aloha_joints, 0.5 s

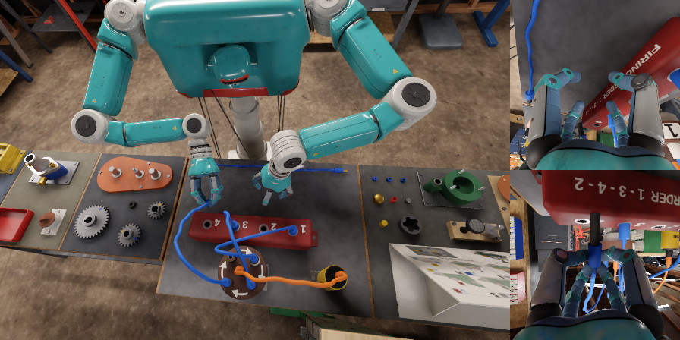R joints 59 31 -77 119 1 -88 43, 485 -52 991, 87 14 -48, 22 76 62, 15, tips 0 -18 122, 17 0 121, 0 11 122, -11 0 122. L joints 66 46 -68 108 77 -76 -35, 432 119 953, 7 -21 -97, 33 93 -18, 55, tips 0 34 123, 35 0 123, 0 -34 123, -35 0 123. Torso joints 512. Base. Camera 708 143 1628, -45 -9 -89, -5 100 -8
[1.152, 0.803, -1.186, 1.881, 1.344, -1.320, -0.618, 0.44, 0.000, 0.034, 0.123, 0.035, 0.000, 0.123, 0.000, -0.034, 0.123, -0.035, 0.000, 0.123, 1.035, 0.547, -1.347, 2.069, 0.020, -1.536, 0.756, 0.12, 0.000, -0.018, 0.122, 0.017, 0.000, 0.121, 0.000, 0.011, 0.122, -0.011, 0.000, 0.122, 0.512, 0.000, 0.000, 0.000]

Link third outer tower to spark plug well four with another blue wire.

[1.151, 0.805, -1.186, 1.883, 1.343, -1.319, -0.618, 0.44, 0.000, 0.035, 0.123, 0.035, 0.000, 0.123, 0.000, -0.034, 0.123, -0.035, 0.000, 0.123, 0.989, 0.582, -1.412, 1.938, -0.321, -1.370, 0.856, 0.00, 0.000, -0.010, 0.117, 0.006, 0.000, 0.115, 0.000, -0.004, 0.113, 0.004, 0.000, 0.113, 0.512, 0.000, 0.000, 0.000]
